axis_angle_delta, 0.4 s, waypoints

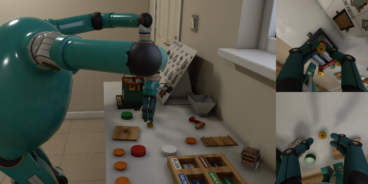R 393 -279 870, -1 0 -100, -68 -73 1, 45, tips 0 -32 145, 12 31 146, -12 30 147. L 524 21 977, 0 0 -100, 42 -91 0, 15, tips 0 17 145, 12 -15 146, -12 -15 146. Base. Camera -103 -1102 1284, 45 84 -32, 89 -46 2

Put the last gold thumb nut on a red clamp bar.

right position: 0.0 0.1 0.0; rotation: -0.03 -0.57 0.82 0.1; thumb: 0.0 0.0 0.0; index: 0.0 0.0 0.0; middle: 0.0 0.0 0.0
left position: 0.0 0.0 -0.2; rotation: -0.99 0.10 -0.02 1.2; gripper: 0.0; thumb: 0.0 -1.3 -0.5; index: 0.0 1.0 -0.3; middle: 0.0 1.2 -0.4
base: 0.0 0.0 0.0
